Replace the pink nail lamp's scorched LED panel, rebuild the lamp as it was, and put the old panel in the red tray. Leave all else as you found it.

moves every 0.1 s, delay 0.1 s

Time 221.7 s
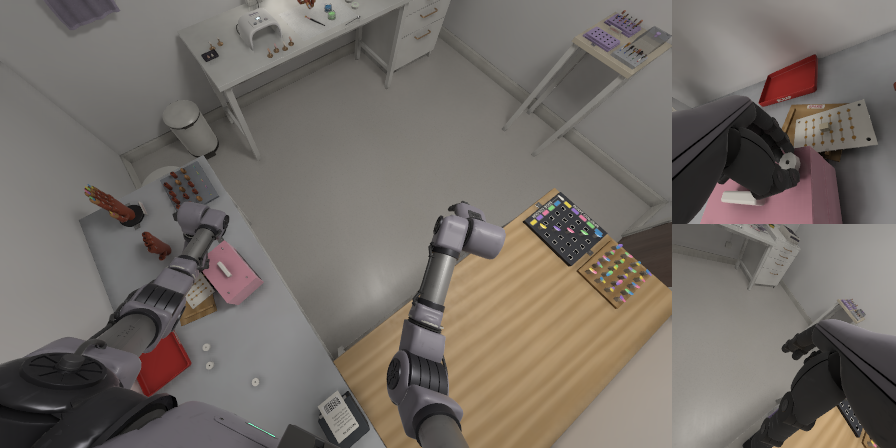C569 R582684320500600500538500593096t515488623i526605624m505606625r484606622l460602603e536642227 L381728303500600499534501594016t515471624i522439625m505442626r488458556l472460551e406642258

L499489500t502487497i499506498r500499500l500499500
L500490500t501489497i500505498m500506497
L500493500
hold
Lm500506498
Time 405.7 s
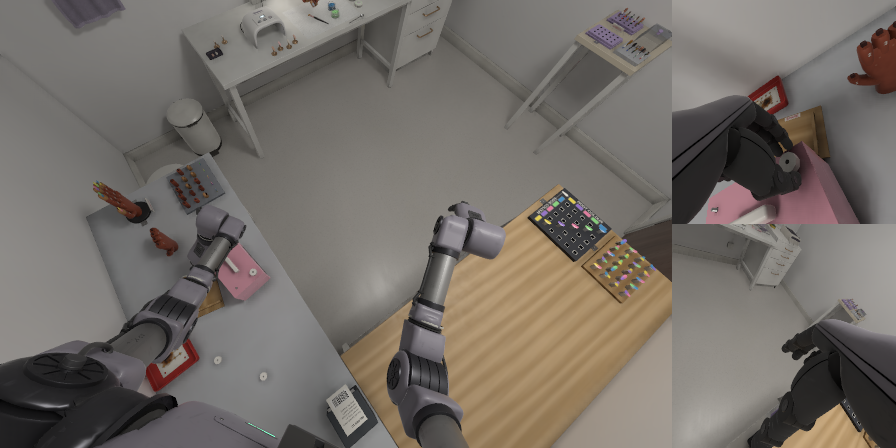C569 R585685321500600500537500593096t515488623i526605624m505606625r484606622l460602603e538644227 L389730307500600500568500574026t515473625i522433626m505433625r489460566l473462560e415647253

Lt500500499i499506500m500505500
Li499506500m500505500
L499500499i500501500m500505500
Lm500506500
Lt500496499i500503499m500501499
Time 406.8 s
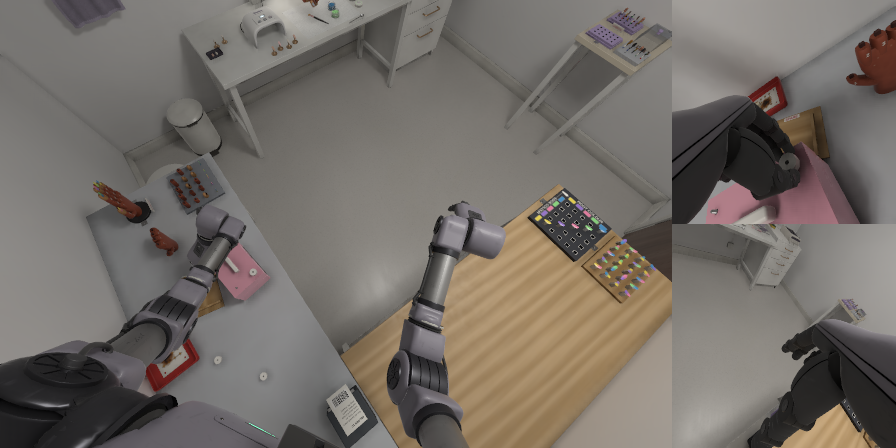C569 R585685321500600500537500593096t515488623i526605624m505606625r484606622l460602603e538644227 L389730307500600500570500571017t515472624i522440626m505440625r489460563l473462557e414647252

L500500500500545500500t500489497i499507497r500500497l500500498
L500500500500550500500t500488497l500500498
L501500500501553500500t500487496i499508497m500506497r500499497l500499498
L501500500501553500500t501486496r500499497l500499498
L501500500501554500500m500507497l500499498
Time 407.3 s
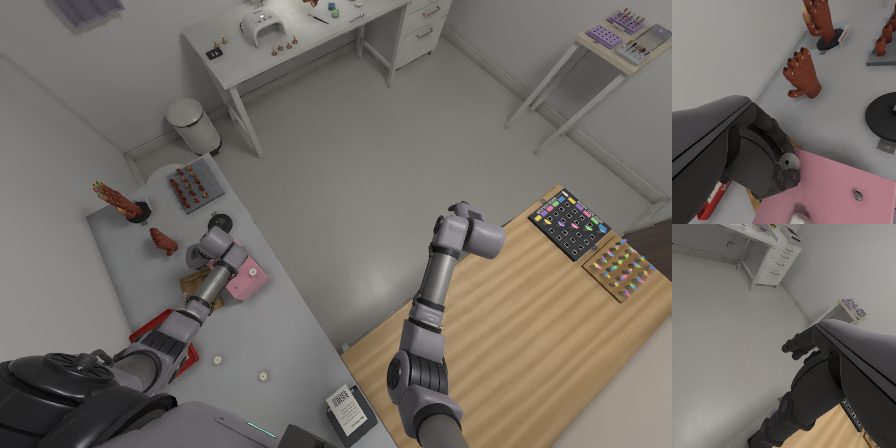C569 R585685321500600500537500593096t515488623i526605624m505606625r484606622l460602603e538643227 L389730308500600499600500499016t515471624i522440625m505440625r488459559l473462554e410649232

L500500500501552500500r500499498l500499498
L500500500501551499500
L501500499500553499500
L501500499500554499500
L501500499501547499500
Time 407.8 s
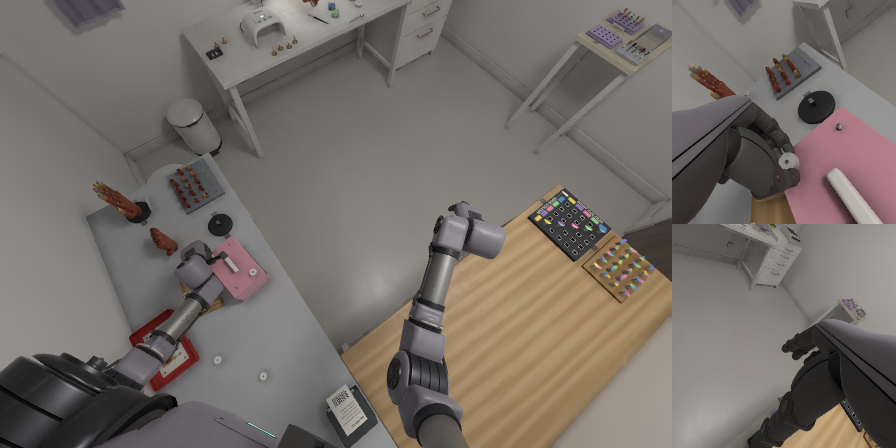C569 R584685321500600500537500593096t515488623i526605624m505606625r484606622l460602603e538644227 L390730308499600499554500416016t515471624i522440625m505440625r488458556l472460551e395641217

L500499499501537499500
L500500499500531499500
L499500499500529499500
L499500499500529500500
L499500499500528500500
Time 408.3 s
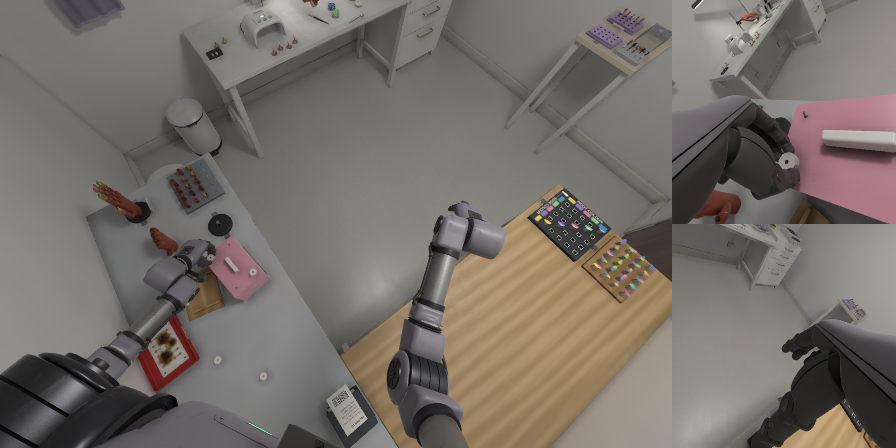C569 R585685321500600500537500593096t515488623i526605624m505606625r484606622l460602603e538644227 L390730308500600500486500401016t515471624i522440626m505440625r488458556l472460551e384634219

L499500499499528500500
L500500499499528500500t499487496r500499500l500499500
L499500499499530500500
L499500499499533500500
L499500499499536500500
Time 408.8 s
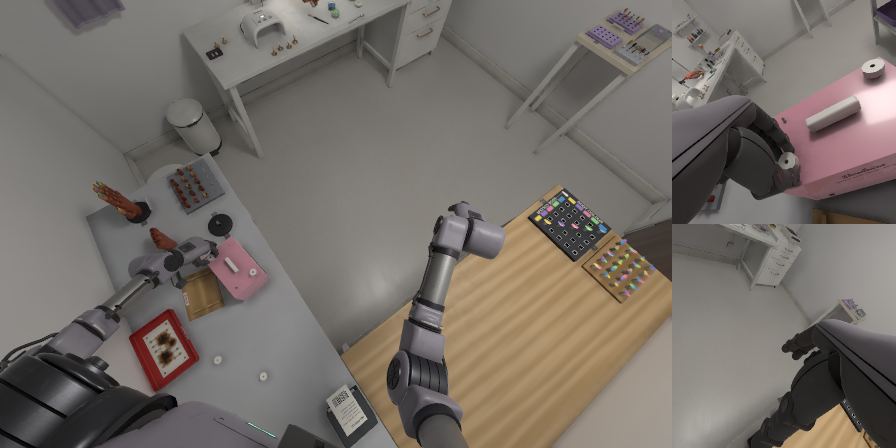C569 R585685321500600500537500593096t515488623i526605624m505606625r484606622l460602603e538644227 L390730308499600500439500421016t515471624i522440625m505440625r488457556l472460551e375626230

L499500499499542500500
L499500499499549500500
L499500500499552500500
L499500500499554500500
L499500500499554501500
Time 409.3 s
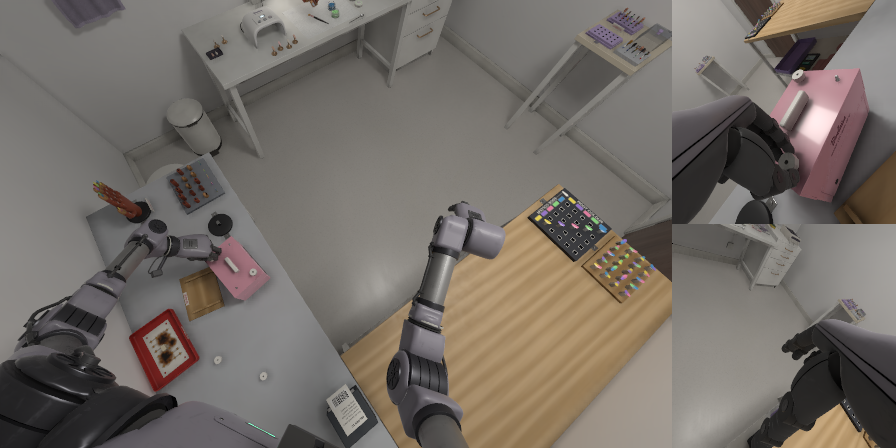C569 R584685321500600500537500593096t515488623i526605624m505606625r484606622l460602603e538644227 L390730307500600501401500489016t514471624i522440625m505440625r488457556l472460551e382630248

L499499500499554501500
L499499500498553501500
L499499500498552501500
L499499500499546502500
L500499500499537502500
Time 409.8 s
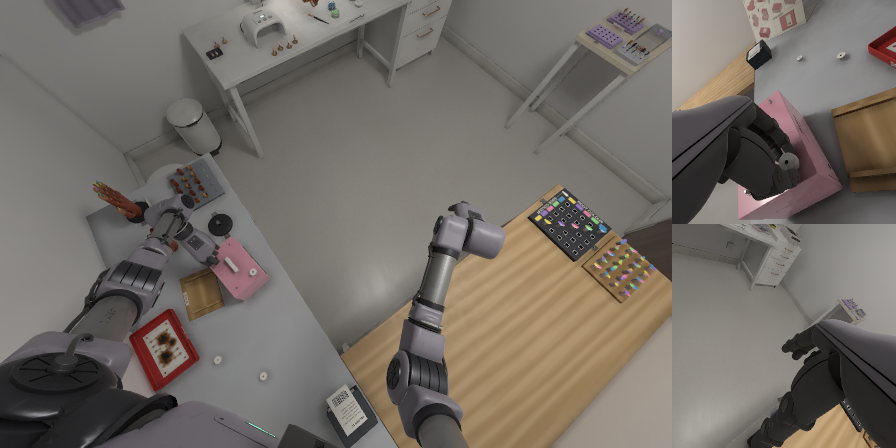C569 R585685321500600500537500593096t515488623i526605624m505606625r484606622l460602603e538644227 L390730307501600501435500576016t514471624i522440625m505440625r488457556l472460551e402635269

L500499501499521502500
L500499501499508501500
hold
hold
hold
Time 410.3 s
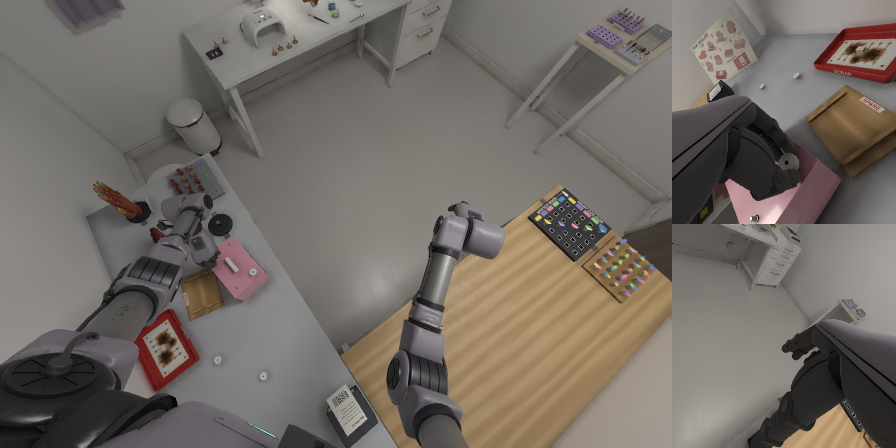C569 R584685321500600500537500593096t515488623i526605624m505606625r484606622l460602603e538643227 L389730307501600500465500594016t514471624i522441625m505440625r488457556l472460551e408636271

hold
Lt501493499i500504499m500503499
Lt501500500i500501500m500501500
Lt500501500i500499500m500499500
L500500500
Lt499501500i500499500m500499500
L500500500500498500500i500499500m500499500
L500500500500486500500t500505500i501495500m500494500
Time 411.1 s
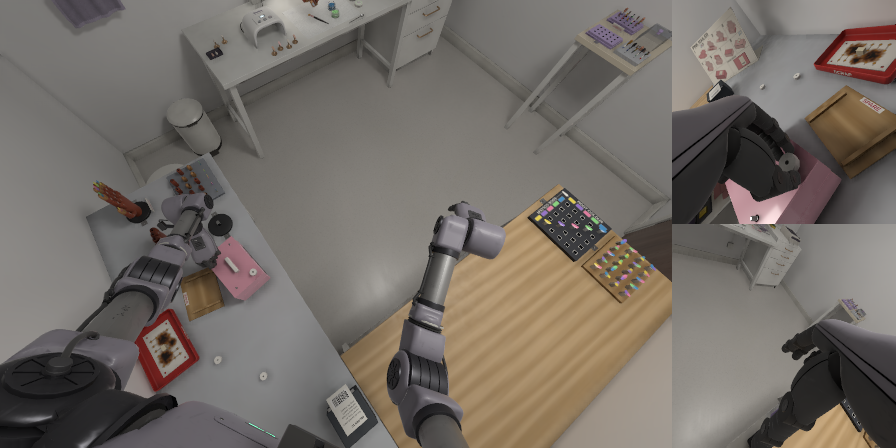C569 R585685321500600500537500593096t515488623i526605624m505606625r484606622l460602603e538644227 L389730307500600500464500593020t515474624i522439626m505439626r488457556l472460551e408636271

L500500500500472500500t500506500i501490500m500491500r500502505l500502504
L499500500500461500500t501504500i501492500r500503506l501503506
L500500500500452500500t500501500r500502507
L500500500500447500500t500498500r500501506l500501504
L500500499500447499500t500498500l500500503
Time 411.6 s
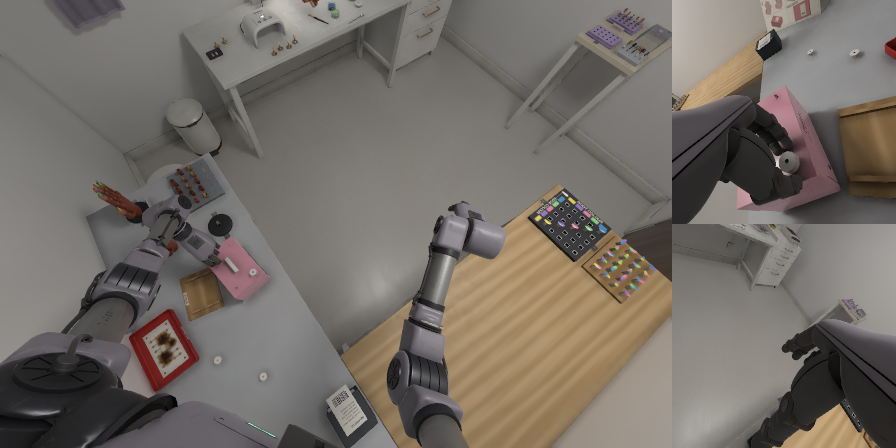C569 R585685321500600500537500593096t515488623i526605624m505606625r484606622l460602603e538644227 L390730307499600500415499553034t515479624i523430626m505430626r489460562l473463557e399634267

L500499500501448499500
L500499500501447499500r500500501
L501500499501448499500
L501500499501448499500
L501500499501455499500
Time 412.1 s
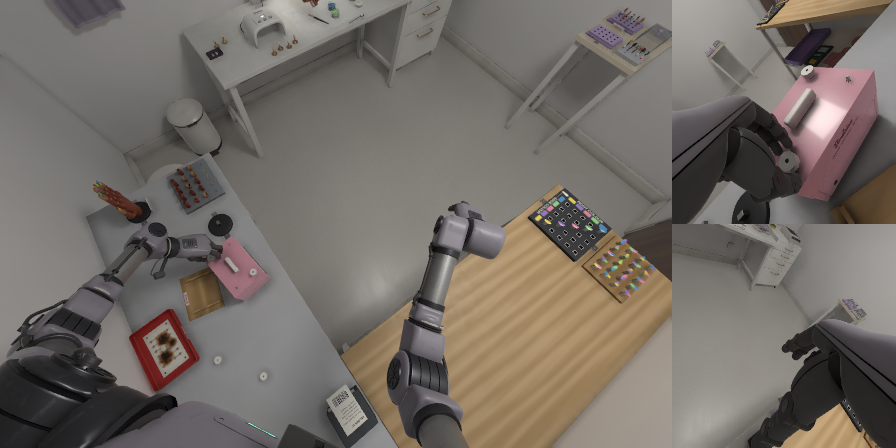C569 R584685321500600500537500593096t515488623i526605624m505606625r484606622l460602603e539644227 L390730307499600499408499460032t515477624i523429626m505430626r489460566l473462559e379628244

L500500500501462500500
L500501500501466500500
L500500500501469500500
L501500500501471500500
L501499501501472500500
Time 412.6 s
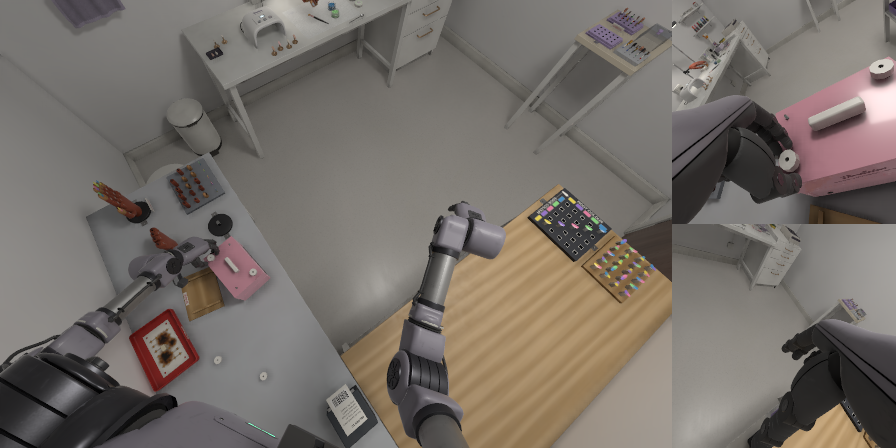C569 R585685321500600500537500593096t515488623i526605624m505606625r484606622l460602603e538644227 L389730307500600498453499412032t515477624i523429626m505430626r489460566l473462559e376627228

L501500501501472501500
L501500500501472501500
L502501500501471501500
L501501500501470501500
L500501500501465500500
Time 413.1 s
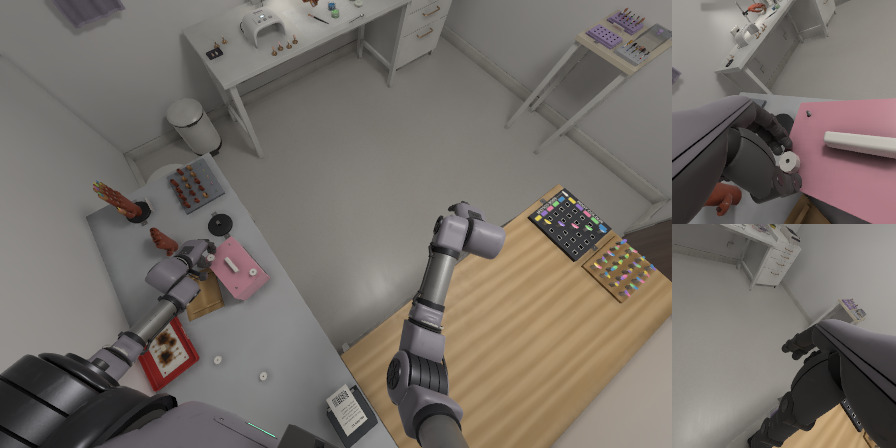C569 R584685321500600500537500593096t515488623i526605624m505606625r484606622l460602603e538644227 L390730308500600499504499400032t515477624i523429626m505430626r489460566l473462559e386635218

L500500500501457500500
L500500501501450500500
L500500501500448500500
L499500501500447501500
L500499500500447501500
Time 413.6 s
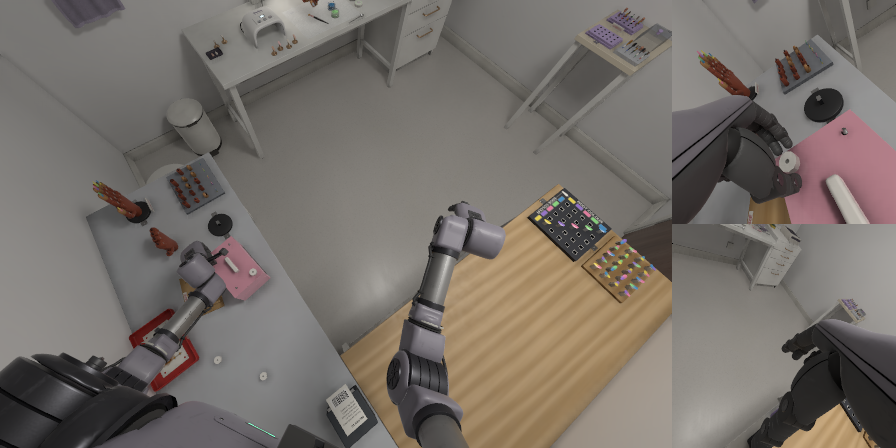C569 R584685321500600500537500593096t515488623i526605624m505606625r484606622l460602603e538644227 L389730308501600500578499437032t515477624i523429626m505430626r489460566l473462559e398643219

L501500500499448500500
L500500500499447500500
L500500500499448500500
L500500499499448500500
L500500499499451500500
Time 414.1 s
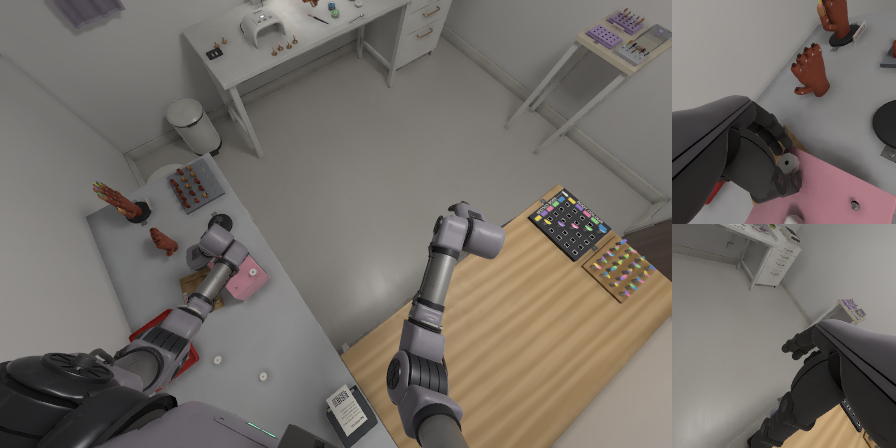C569 R585685321500600500537500593096t515488623i526605624m505606625r484606622l460602603e538644227 L389730307500600501596500528032t515477624i523429626m505430626r489460566l473462559e412649237

L501500500499458499500
L500500499499472499500
L500500500499486500500
hold
L501500500499500499500
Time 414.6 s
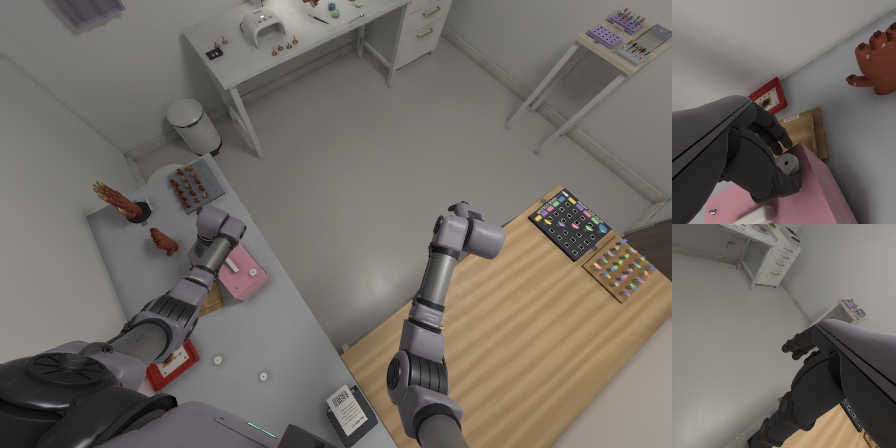C569 R584685321500600500537500593096t515488623i526605624m505606625r484606622l460602603e538644227 L389730307499600501568500573032t515477624i523429626m505430626r489460566l473462559e415647252

hold
hold
Lt500496500i500505500m500505500
Lt500495500i499506500m500506500
Lt500495500i499507500m500506500
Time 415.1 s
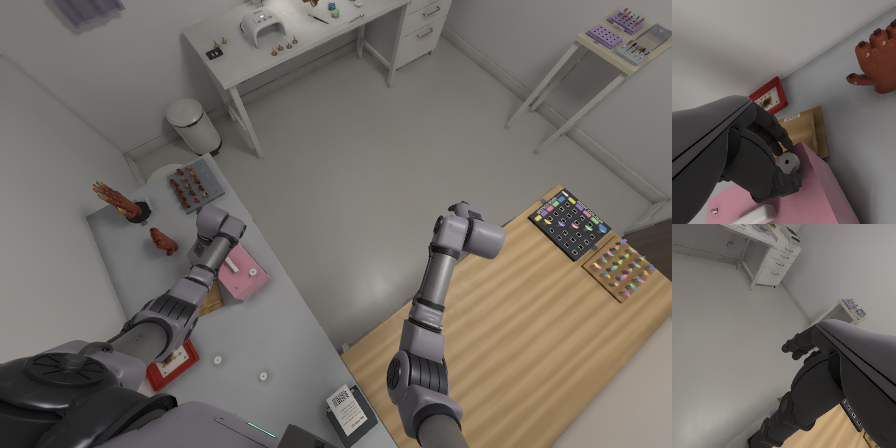C569 R585685321500600500537500593096t515488623i526605624m505606625r484606622l460602603e538644227 L389730307500600500568500573028t515475624i522432626m505432626r489460566l473462559e415647253

Lt500495500i499507499m500506499
Lt500498500i499507499m500506499
Lt500501500i499506500m500506500
Li500501500m500505500
Lt501493498i500502499m500501499
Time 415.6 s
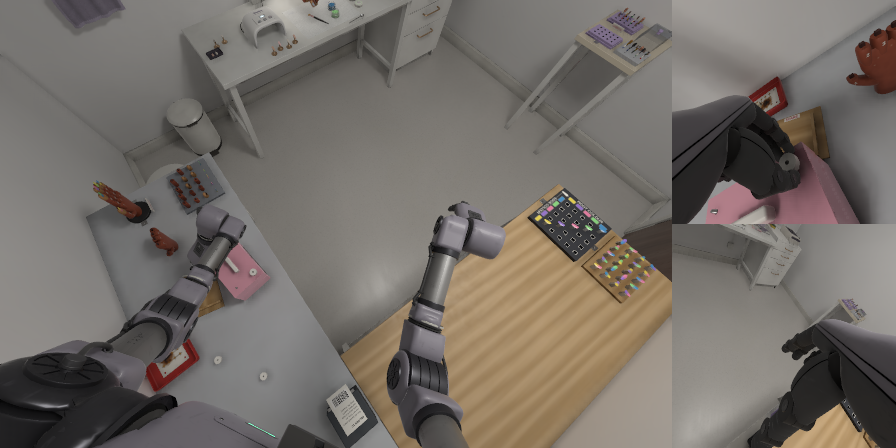C569 R584685321500600500537500593096t515488623i526605624m505606625r484606622l460602603e538644227 L389730307500600500568500573019t515473625i522439626m505440626r489460566l473462559e415647253

Lt501486497i500504498m500502498r500500497l500500498
hold
L500500500500507500500r500500497l500500497
L499500499500521500500i499506498m500504498r500500497
L499500499500534500500t501490498m500505498l500500498
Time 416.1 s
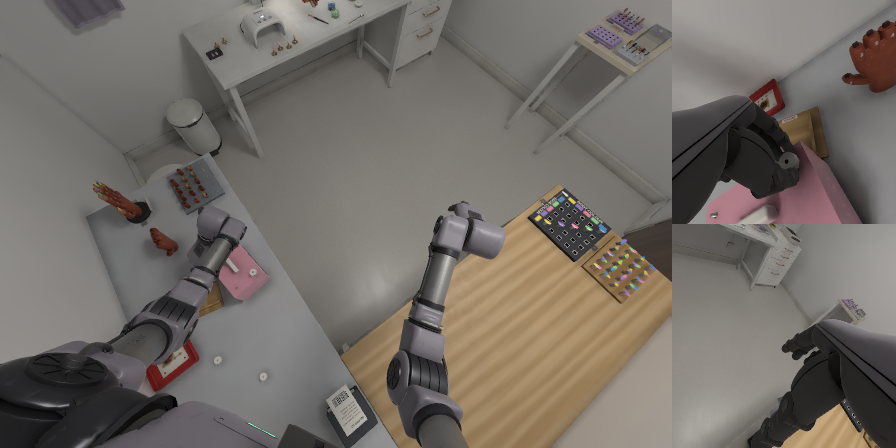C569 R585685321500600500537500593096t515488623i526605624m505606625r484606622l460602603e538644227 L389730308500600500574500567017t515470624i522438626m505439625r489460563l473462557e415647252

L499500500500544500500t502488497i499507498r500500497l500500498
L500500500501551500500t502487496i499508498m500505498r500499497l500500498
L500500500501553500500t501485496m500505498l500499498
L500500500501554500500r500499497l500499498
L500500500501553500500i499509497r500499498l500499498
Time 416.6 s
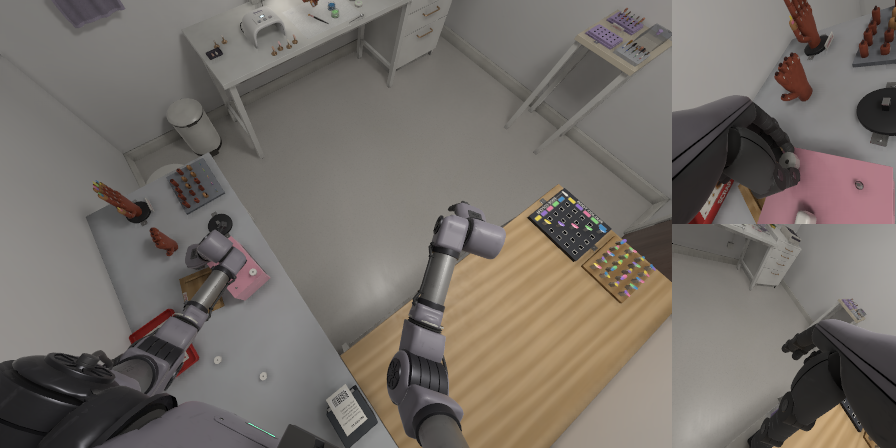C569 R585685321500600500537500593096t515488623i526605624m505606625r484606622l460602603e538644227 L389730308500600499599499487016t515470624i522439626m505440625r488459558l473462554e410648232

L500500500501552500500l500499498
L500500500501553500500
L500500500501552500500r500499499l500499499
L500500499500553499500
L500500499500548499500
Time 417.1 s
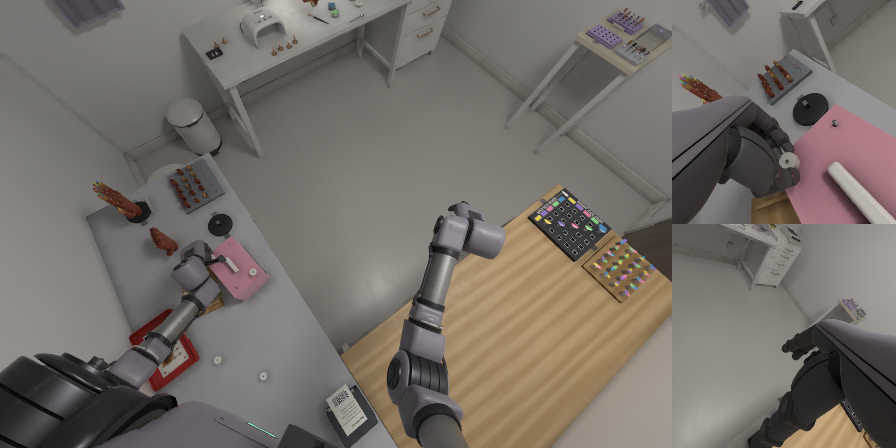C569 R585685321500600500537500593096t515488623i526605624m505606625r484606622l460602603e538644227 L390730308499600499546500411016t515470624i522439626m505440625r488458556l472460551e395641217

L500500499501537499500
L500500499501531499500
L500500500500529500500
L499500500500528500500
L499500499500528500500
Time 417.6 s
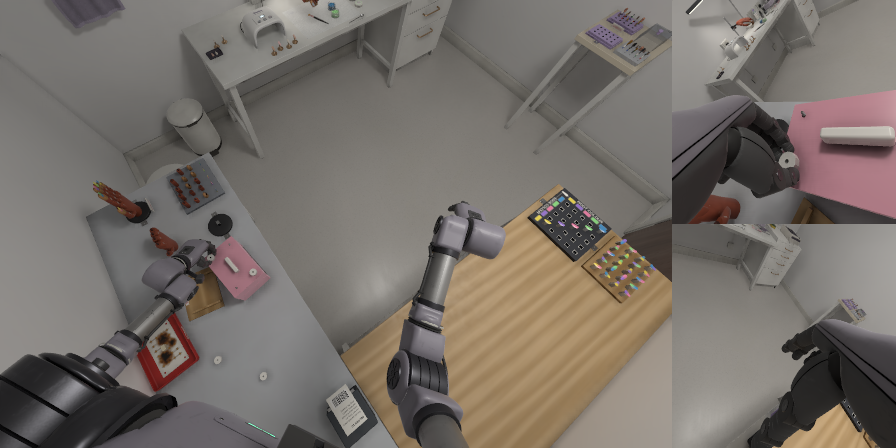C569 R585685321500600500537500593096t515488623i526605624m505606625r484606622l460602603e538644227 L390730308500600500483500402016t515470624i522438626m505440625r488457556l472460551e384634219

L499500499500528500500
L500500499499528500500
L500500499499530500500
L500500499499533500500
L500500499499535500500
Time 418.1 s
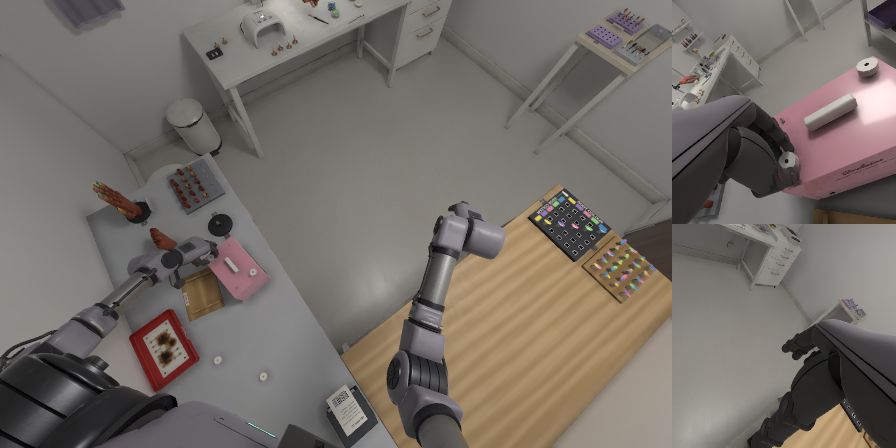C569 R585685321500600500537500593096t515488623i526605624m505606625r484606622l460602603e538644227 L390730307499600500435500424016t515470624i522438626m505440625r488457556l472460551e376627230

L500500499499542500500
L500500499499548499500
L500500500499553499500
L500500499499553500500
L500500499499552501500
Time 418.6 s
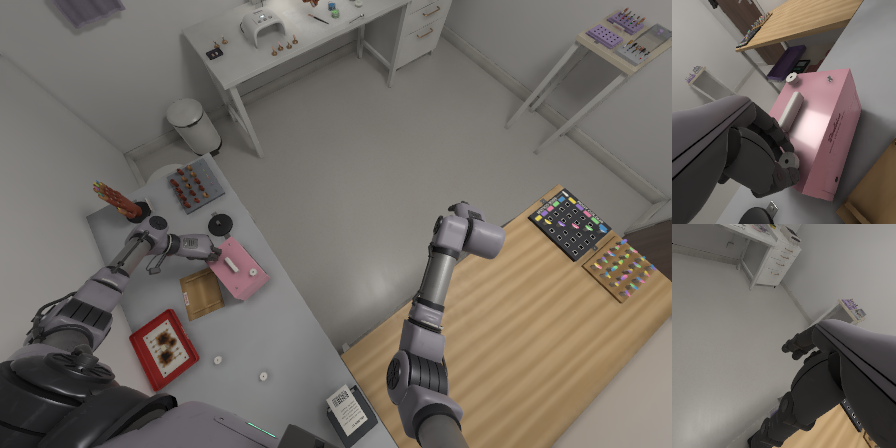C569 R584685321500600500537500593096t515488623i526605624m505606625r484606622l460602603e538644227 L390730307500600501400500498016t515470624i522438626m505440625r488457556l472460551e382630249

L499500499499552501500
L499500499499552501500
L500500499499552501500
L500500499499547501500
L500500499499537502500
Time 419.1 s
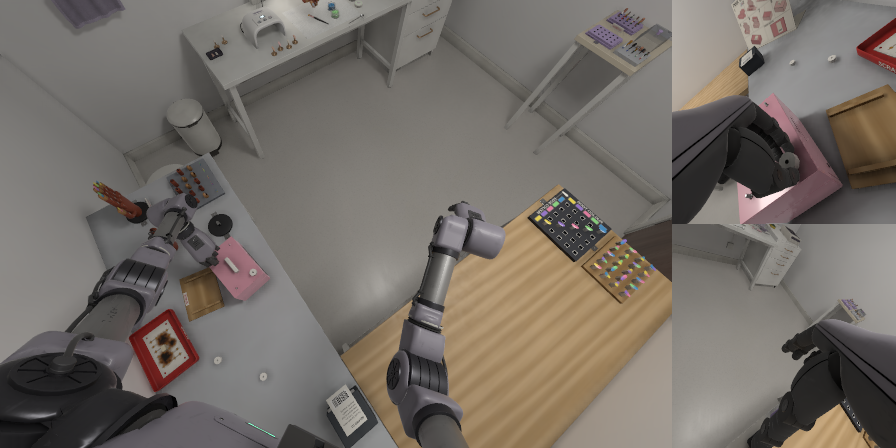C569 R585685321500600500537500593096t515488623i526605624m505606625r484606622l460602603e538644227 L390730307501600501440500580016t515470625i522439626m505440625r488457556l472460551e402635269

L500500500499523502500
hold
hold
hold
Lt500488497i499507498
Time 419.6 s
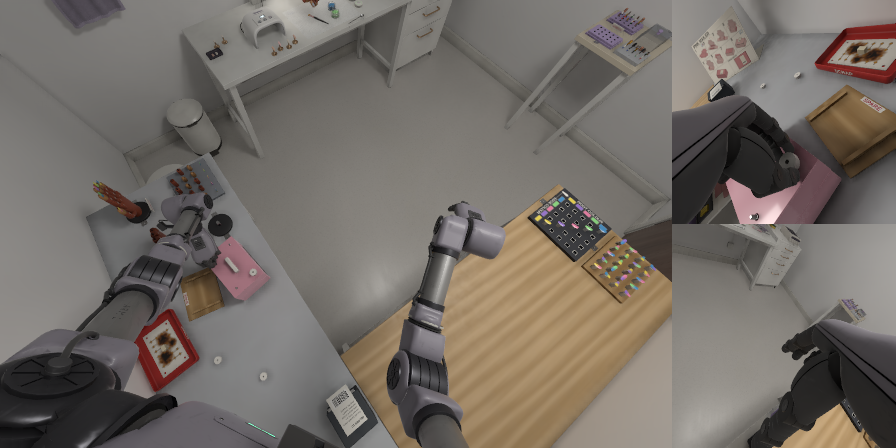C569 R585685321500600500537500593096t515488623i526605624m505606625r484606622l460602603e538644227 L389730307500600500464500593016t515470625i522439626m505440625r488457556l472460551e408636271

Lt500496499i500503499m500502499
Lt500501500i500499500m500499500
hold
Li500499500m500499500
L499500499500498500500t500501500i500499500m500499500
L500500499500487500500t500502500i500497500m500497500
L500500500500473500500t500506500i501493500m500492500r500501502l500501502
L500501500500459500500t500507499i501493500m500492500r500501505l500501504
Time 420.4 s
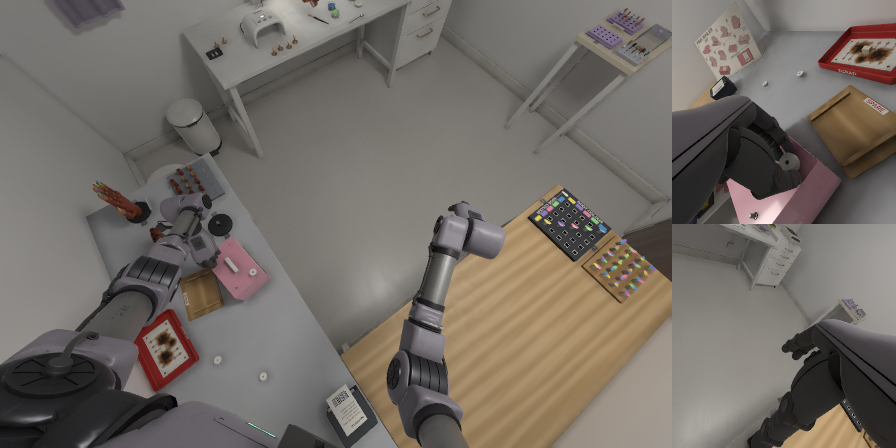C569 R585685321500600500537500593096t515488623i526605624m505606625r484606622l460602603e538644227 L390730307500600500457500590021t515473625i522436626m505438625r488457556l472460551e407636271

L499500500500452500500t500504499r500501505l501502505
L500500500500447500500t500499500r500501505l500501505
L500500500501447499500r500501505l500501504
L501499500501448499500r500501505l500500503
L500499500501448499500
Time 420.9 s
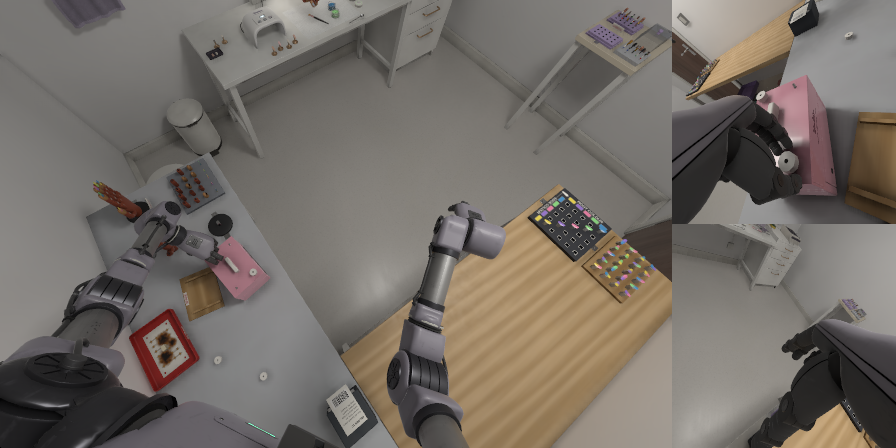C569 R585685321500600500537500593096t515488623i526605624m505606625r484606622l460602603e539644227 L390731307499600500403499525033t515477624i523429626m505430625r489459563l473462558e390633258

L501499500501446499500
L500500500501447499500
L500500500501454499500
L500500500501461500500
L501500500501465500500
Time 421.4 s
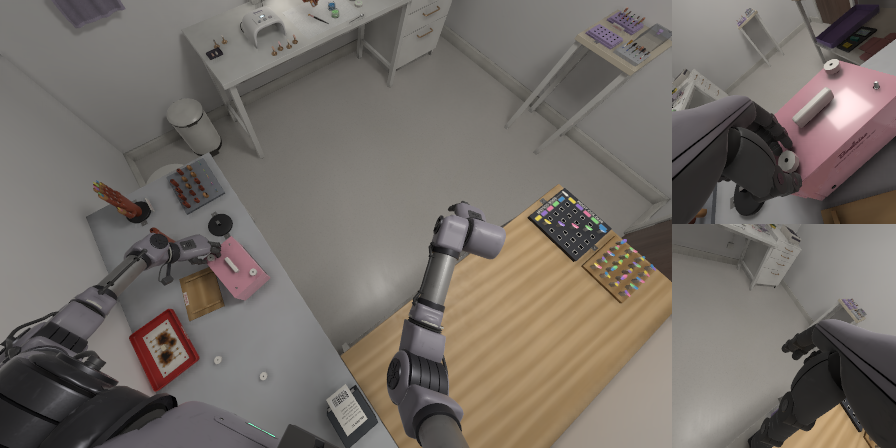C569 R585685321500600500537500593096t515488623i526605624m505606625r484606622l460602603e539643227 L389730307499600499422499438032t515476625i523429626m505430625r489460566l473462559e376626237

L501500500502469500500
L501500501502471500500
L501500501501472500500
L501499501501472500500
L501500501501471501500
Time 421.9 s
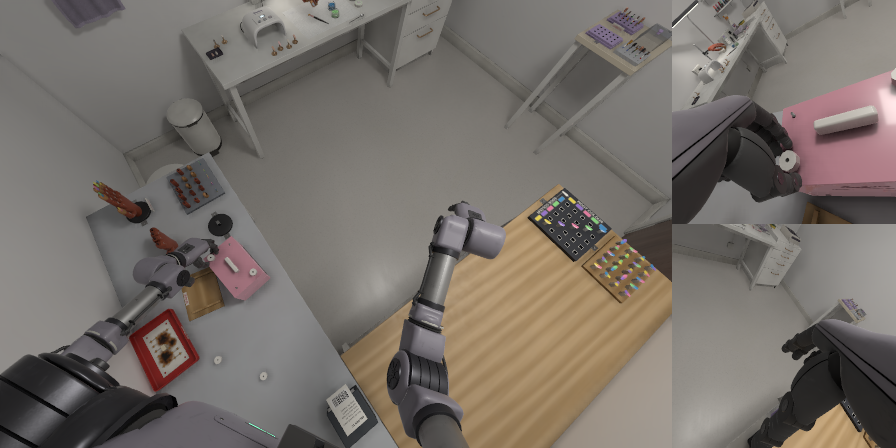C569 R585685321500600500537500593096t515488623i526605624m505606625r484606622l460602603e538643227 L389730307500600499468499405032t515476625i523429626m505430625r489460566l473462559e380631223

L501501500501471501500
L501500500501470500500
L500500500501466500500
L500501501501457501500
L501501501500450501500
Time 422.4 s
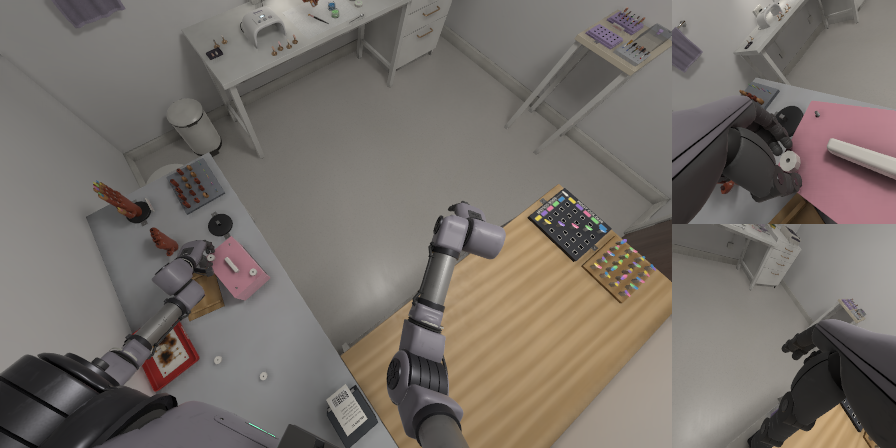C569 R584685321500600500537500593096t515488623i526605624m505606625r484606622l460602603e538644227 L389730307500600499524499403032t515476625i523429626m505430625r489460566l473462559e389637216

L500500501500447500500
L499499501500447500500
L500500500500447500500
L501500500499447500500
L500500499499448500500
